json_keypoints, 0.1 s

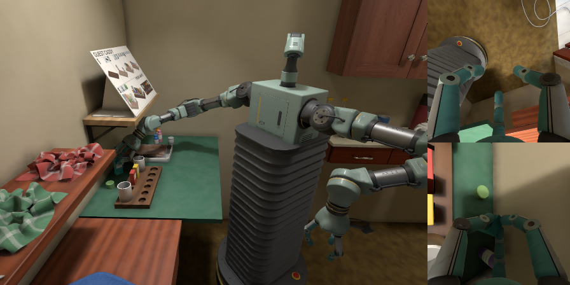R 654 -471 910, 77 10 -64, 43 -82 39, 16, tips 0 -18 146, 10 6 144, -15 10 147. L 245 416 905, 0 0 -100, 50 87 0, 60, tips 0 38 146, 33 -19 146, -33 -19 146. Base. Camera 857 648 1511, -52 -74 -43, -82 57 4
{"right": {"points": [562.6, -482.2, 986.0, 646.8, -455.8, 902.6, 662.1, -485.3, 916.5], "thumb": [0.0, -17.5, 146.4], "index": [10.2, 6.2, 144.1], "middle": [-15.3, 10.4, 146.9]}, "left": {"points": [244.6, 415.8, 1024.8, 264.4, 450.4, 904.7, 224.7, 381.1, 904.8], "thumb": [0.0, 37.8, 146.5], "index": [32.8, -18.8, 146.5], "middle": [-33.1, -19.1, 146.5]}, "base": [0.0, 0.0, 0.000]}

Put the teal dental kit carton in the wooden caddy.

{"right": {"points": [565.7, -461.7, 988.1, 651.1, -431.9, 908.5, 661.8, -448.1, 916.7], "thumb": [0.0, -12.8, 144.6], "index": [10.0, 6.3, 144.1], "middle": [-10.9, 5.0, 144.7]}, "left": {"points": [244.8, 416.1, 1024.6, 264.6, 450.5, 904.6, 224.9, 381.3, 904.7], "thumb": [0.0, 37.9, 146.4], "index": [32.8, -18.9, 146.4], "middle": [-33.2, -19.2, 146.4]}}
